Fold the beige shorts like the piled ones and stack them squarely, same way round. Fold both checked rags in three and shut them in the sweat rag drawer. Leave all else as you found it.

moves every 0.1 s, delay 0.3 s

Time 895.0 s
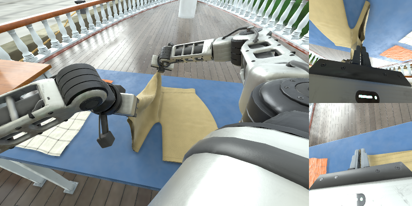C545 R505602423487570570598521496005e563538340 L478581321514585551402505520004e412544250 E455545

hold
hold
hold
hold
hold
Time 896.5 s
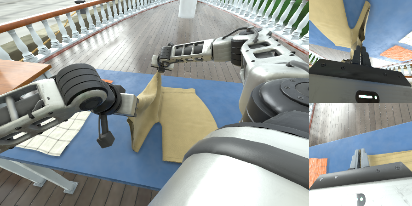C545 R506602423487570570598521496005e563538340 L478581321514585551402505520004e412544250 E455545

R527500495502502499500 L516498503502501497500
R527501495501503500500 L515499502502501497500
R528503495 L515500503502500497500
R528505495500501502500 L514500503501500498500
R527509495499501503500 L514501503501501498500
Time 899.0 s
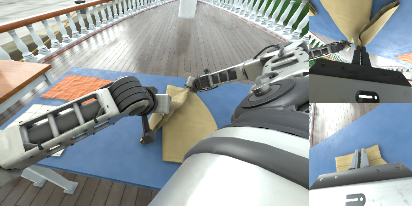C545 R551630415485569571593534486005e582542329 L503584329530576558405519524004e427551257 E455545

L500500500
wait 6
R499501500
R498501501 L499500500 B500500498
R497500501 L498500500 B500500496
R497500501500499500500 L498500500 B500500495
R495500501 L498500500 B500500493
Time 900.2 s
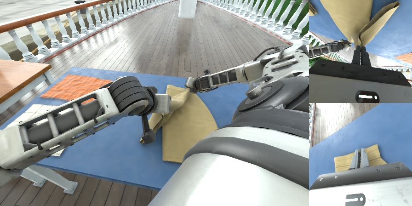C545 R552630415485569571593534486005e583544328 L503584329530576558405519524004e427551257 E455545

R493500502499499501500 L496500500500499500500 B500500491
R491500502 L495499499500498500500 B500500490
R489500502500498500500 L494499499500498500500 B500500488
R486500503 L492500500500498500500 B500500486
R485501503500498500500 L491500500500498499500 B500500485
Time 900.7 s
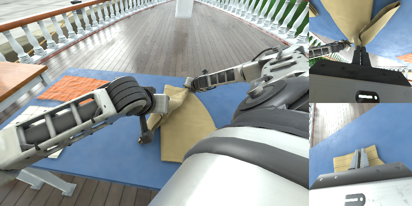C545 R549630416484569571593535487005e582545329 L502584329529576558405519523004e426551257 E455545

R482500503500497500500 L490500499500497499500 B500500484
R480500504500497500500 L490500499500497500500 B500500482
R478500504500497500500 L489500499500497500500 B500500481
R477500504500497500500 L487500499500497500500 B500500480
R475499504500497500500 L486500498500496500500 B500500479
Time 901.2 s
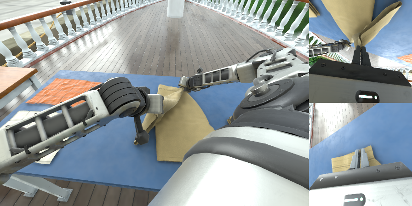C545 R541630417481569570593534491005e579547330 L497584328527576560404519519004e423552255 E455545

R473500503500496500500 L485500498500496500500 B500500479
R472500503500496500500 L485500498501496500500 B500500478
R471500503500496501500 L485499498501496500500 B500500477
R470500503500496501500 L485499497500496500500 B500500476
R469500502500496500500e483503507 L484500496499496500500 B500500476
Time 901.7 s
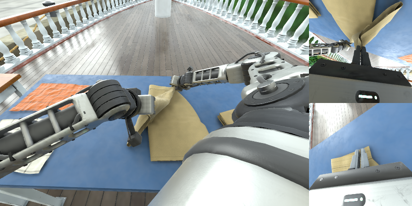C545 R528630419477569568594534497005e573551333 L490584327523576561403519512004e419552253 E455545

R468500501500495500500 L483500496500495500500 B500500477
R468499501500495500500 L482500496500495500500e489498492 B500500477
R468500500500496500500 L484500496500496500500e490499492 B500500476
R468500500500496500500 L484500496500496500500e490499492 B500500476
R468500499500495500500 L484500495500495500500 B500500477
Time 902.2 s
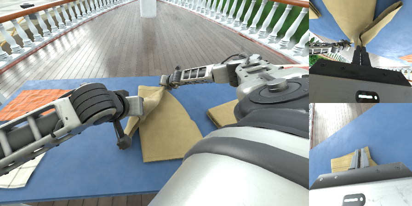C545 R511630421470569566594535506005e564553336 L481584326517576563402519504004e414553249 E455545

R468500498500495500500 L483500494500495500500 B500500478
R469500498500496500500 L484500494500496500500 B500500478
R470500497500496500500 L485500495500496500500 B500500479
R470500497500496500500 L485500495500495500500 B500500480
R471500497500496500500 L486500494500496500500 B500500481
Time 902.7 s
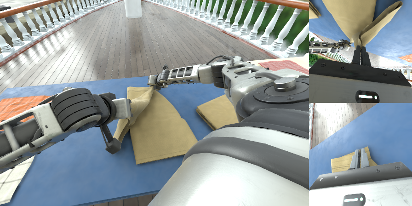C545 R493630420465569563593535514005e554556339 L472584323511576564402519495004e409552244 E455545

R472500496500496500500 L486500494500496500500 B500500482
R474499496500496501500 L487500494500496500500 B500500483
R476500496500497501500 L488500495500496500500 B500500485
R477500496500497500500 L490500495500497499500 B500500486
R479500496500497500500 L490500495500497499500 B500500488
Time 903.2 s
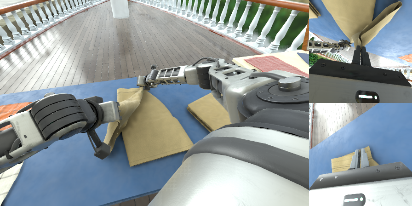C545 R476630418460569560591534522005e543559340 L464584320506576565403519487004e404553240 E455545

R481500496500497500500 L491500495500497500500 B500500489
R483500496500498500500 L492500496 B500500491
R486500497500498500500e488498500 L493500496500498500500 B500500492
R488500498500498500500 L494500497 B500500494
R490500498 L495500497501498500500 B500500496
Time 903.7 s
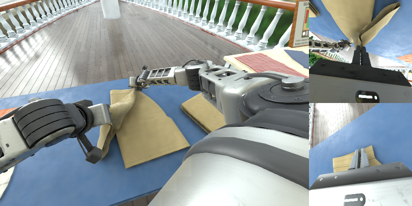C545 R464630416456569557590535528005e535560340 L458584317502576565404519481004e402554236 E455545

R491500497500499500500 L496500498
R493500498 L497500498
R495500499 L498499499500500500500
R497500499 L499499499
L499500499500499500500e498496500
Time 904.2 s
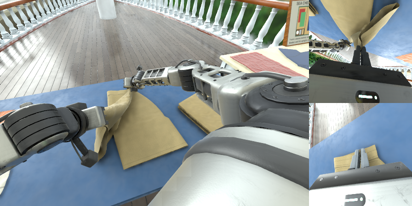C545 R458630415454569556589534530005e529560339 L455585315500575566404519478004e400554234 E455545

R499500500 L499500500
hold
hold
R500500500500499500500
hold
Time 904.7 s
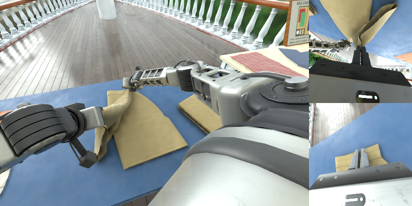C545 R456630414454569556589534531005e528560339 L454584315499575566405519477004e399553233 E455545

hold
R500500500
hold
L505501500
L516502501499500500500
L525504502
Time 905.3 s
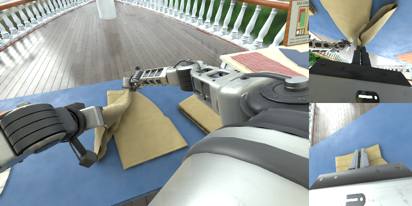C545 R456630414454569556589534531005e528560339 L454584315499575566405519477004e399553233 E455545

L527505503498500500500
L526506503
L524507502499501499500
L524508502499501499500
L523509503498501500500
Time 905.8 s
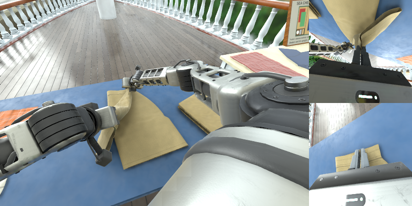C545 R456630414454569556589534531005e528560339 L463586316499577564405518476004e405554240 E455545

L523510503
L522510503499500499500e516503511
L521511503500500498500e515504509
L521513503500501498500
L520515502
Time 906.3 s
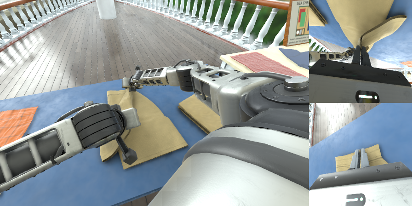C545 R456630414454569556589534531005e528560339 L476591317500579562404518477004e414557247 E455545

L519516502499501499500
L519517503499501498500
L519518503
L518519503500500498500
L517520503500501498500
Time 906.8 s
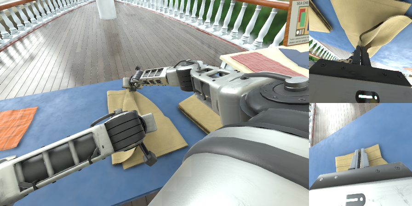C545 R456630414454569556589534531005e528560339 L487598319502579561405520477004e423561251 E455545

L514517503
hold
L502502500
hold
hold
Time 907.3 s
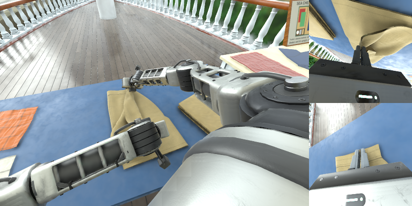C545 R456630414454569556589534531005e528560339 L497609321505580560405522478004e431566253 E455545

hold
hold
E504504
E517513
E529521
E529520
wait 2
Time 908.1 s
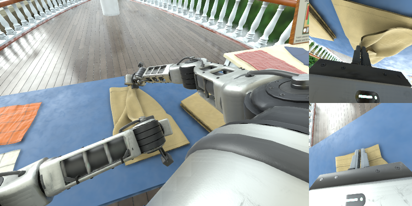C546 R463630416456569557590534528005e532559339 L501609321507580560404522482004e432566255 E457547

hold
hold
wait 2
R500500500500500500510
R501500500500500498505
R503500501501500495515
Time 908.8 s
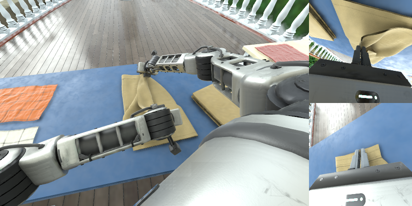C550 R479628419461569561592534520005e541558336 L508608321512580559403522490004e435565262 E462550

R504500501501500494500
R505499501501501494510
R505499501501501494500
R505499501501500494512
R505500501501500494500
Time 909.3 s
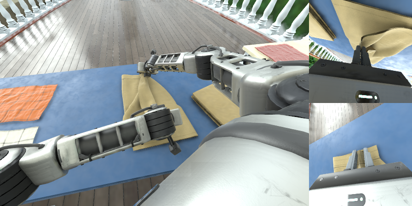C550 R480628419466571562594527521030e541557336 L508608321512580559403522490004e435565262 E462550

R506499501502500493513
R507499501502500493500
R507499501501500494500
R504500501
R501500501500500499500
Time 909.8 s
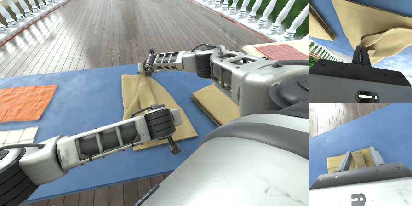C550 R483628420475573564597515521055e540556337 L508608321512580559403522490004e435565262 E462550

hold
hold
R505501500500500498500
R510502500500500497500
R512501500501500497500
R512501499501500496500
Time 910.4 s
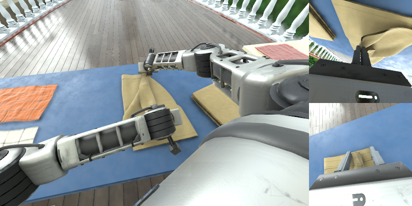C550 R485628420478574564597511521055e540556337 L508608321512580559403522490004e435565262 E462550

R512501500500500496500
R512501501500500497500
R512500500501500497500
R513500499501500497500
R514500501500500498500
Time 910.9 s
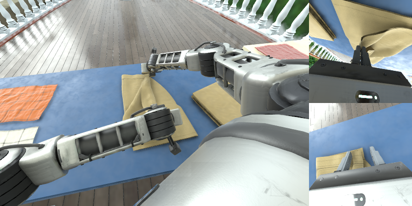C550 R491628420483574565598504521055e544555337 L508608321512580559403522490004e435565262 E462550

R513501501
R513500501
R513499501
R513499500
R513499500
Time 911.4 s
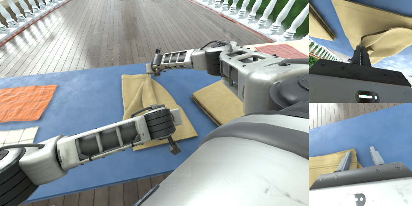C550 R498628421486574565598500521055e548554337 L508608321512580559403522490004e435565262 E462550

R512497499499500500500
R512494497498500499500
R512488495498500499500
R511483493498500500500
R511479492498500500500
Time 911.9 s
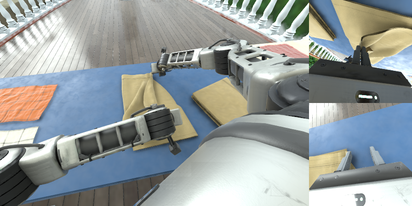C550 R505628420486575565598500521055e555553337 L508608321512580559403522490004e435565262 E462550

R512476491498500499500
R511472490497500499500
R510473489e520481496
R506483493e511488498 Le499497502
R502495498499500500500 L500499500
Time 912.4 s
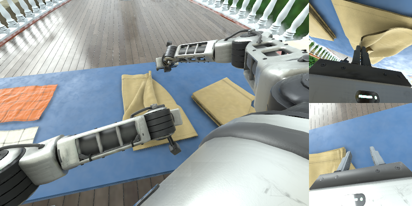C550 R512618417487577562598500521055e565546336 L508608321512580559403522490004e435565262 E462550

hold
hold
hold
hold
R498497498499493497504
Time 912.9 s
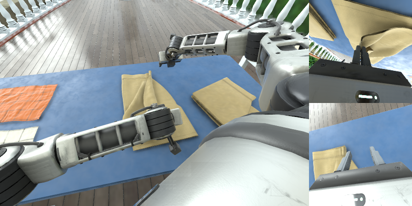C550 R514610414487579560598500521055e571541334 L508607321512580559403522490004e434564262 E462550

R497493495498486494507
R497492494498484494500
R497493494497484494504
R496493494497484494500
R496492494498483494504
R496492494498483494500
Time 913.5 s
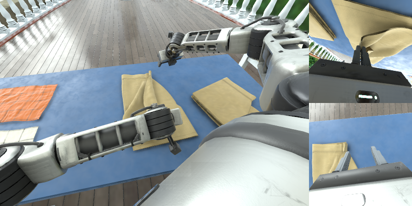C550 R513608412483581556593494537062e572539334 L508607321512580559403522490004e434564262 E462550

R497492494497484493503
R497493494497484493500
R496493494497484494504
R496492495497484494500
R496492494498483494504
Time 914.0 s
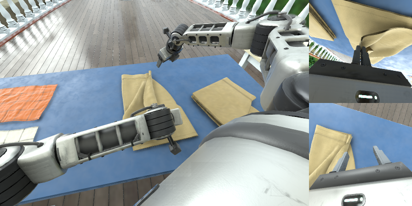C550 R511603409477586545576487564073e573537334 L508607321512580559403522490004e434564262 E462550

R497493494498483494500
R497493495498484493503
R496492495497484493500
R496492494497484494504
R497493494498484494500
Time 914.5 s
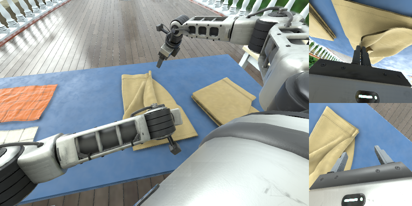C550 R509599405475591533550483585081e571536335 L508607321512580559403522490004e434564262 E462550

R497493494498484494504 L500500500
R496493494497484494500
R497492494497484493503
R496492494497484493500
R496493494498484494504
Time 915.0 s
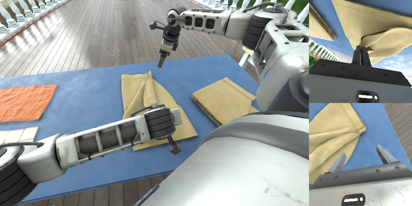C550 R507595402478595522519483597092e567534337 L508607321512580559403522490004e434564262 E462550

R496493494498484494500
R497492495497484494504e489491503
R497493494497484494500e488491503
R497492494498484493503e488496502
R496493494498484493500e487498503
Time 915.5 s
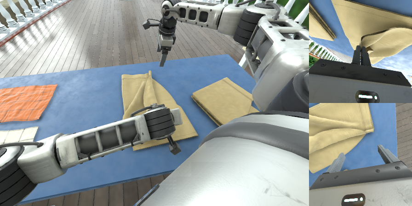C550 R505591399485598511487487598099e561532339 L508607321512580559403522490004e434564262 E462550

R497493495497484494504e487497502
R497492494497484494500e487494502
R497493494498485494500e489495502
R498496497499491496500
R499499499
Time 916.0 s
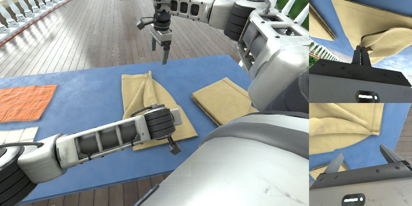C550 R503587396495600503456495590110e554530340 L508607321512580559403522490004e434564262 E462550

hold
hold
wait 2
L499500500 B500500499
R502500500 B500500497
R503500500 L499500500500499500500 B500500496
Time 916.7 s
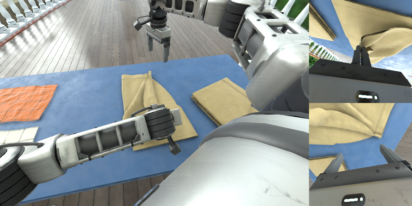C550 R502585394500600500444500583110e551528341 L508608321512580559403522490004e434564262 E462550

R504500500500501500500 L498500500 B500500494
R504500500 L497500500500499499500 B500500492
R505500500500501500500 L496500500 B500500490
R505500500 L496499500500499500500 B500500489
R504500500 L494499500500498500500 B500500488
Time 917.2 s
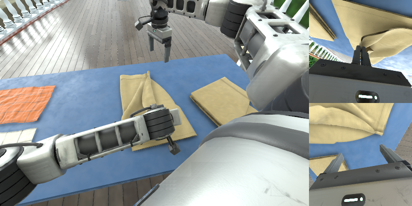C550 R504585394500600500444500583110e552528341 L507608321512580559403522489004e434564262 E462550

R504500500500501500500 L492500500500497500500 B500500486
R504500500 L491501500 B500500484
R505500500 L491500500500498500500 B500500483
R504500500 L490499500500497500500 B500500482
R503500500500501500500 L489500500500496500500 B500500481
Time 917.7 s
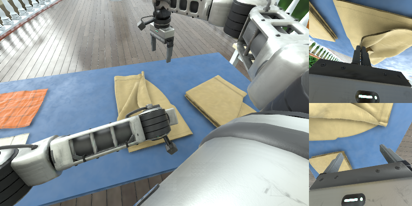C550 R506585394500600500446500584110e554528341 L504608321510580560404523485004e432565261 E462550

R503500500 L488500500500496500500 B500500479
R503500500 L487500499500496500500 B500500478
R503500500 L487500499500496500500 B500500478
R502500500 L486500499500496500500 B500500478
R501500500 L485500498500496500500 B500500477
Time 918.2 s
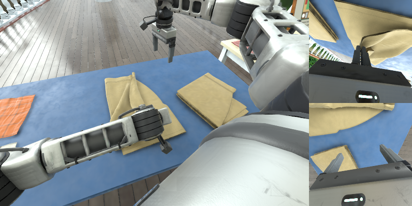C550 R508585394500600500446500584110e555528340 L498608321506580560405523479004e429565259 E462550

R501500500500501500500 L484500498500496500500 B500500476
R501500500 L485500498500496500500e490498496 B500500476
R501500500 L485500497500495500500e490498496 B500500477
L485500497500495500500e490500495 B500500477
L484500497500495500500e490501494 B500500476
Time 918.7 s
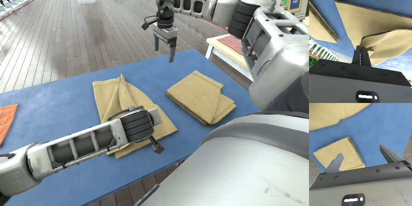C550 R509585394500600500447500585110e556528340 L489608320501580560407522472004e424566256 E462550

L485500497500496500500e490500494 B500500476
L485500496500496500500 B500500477
R499500500 L485500496501495500500 B500500478
L485500496500495500500 B500500479
R498500500 L486500496500496500500 B500500479
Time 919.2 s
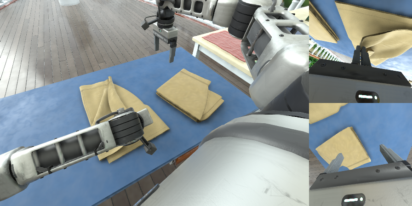C550 R510585394500600500447500585110e556528340 L481608318496580560410522464004e419565254 E462550

R498500500500499500500 L486500495500496500500 B500500480
R498500500 L487500495500496500500 B500500481
R497500500 L487500496500496500500 B500500482
R497500500 L488500496500496500500 B500500484
R497500500 L489500496500497500500 B500500485
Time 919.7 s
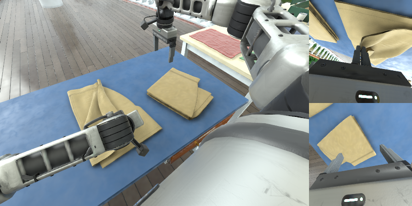C550 R509585394500600500447500585110e556528340 L473608316490580559413522456004e414566250 E462550

R497500500500499500500 L489500496500497500500e492497496 B500500486
R496500500 L490500496501497500500 B500500488
R496500500 L491500496500497500500 B500500490
R495500500500499500500 L493500496500498500500 B500500491
R496500500 L494500497500498500500 B500500493
